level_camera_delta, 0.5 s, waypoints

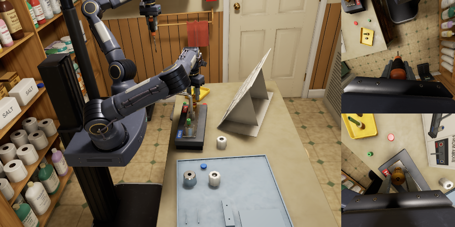R 43 735 1202, 0 100 0, 77 0 -64, 38. L -148 486 1565, 0 100 -1, -90 1 43, 29. Base. Camera 867, -6 57 82, 100 10 0

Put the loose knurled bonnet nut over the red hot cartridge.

R501512500500500500462 L500500500500500500471 B500500500
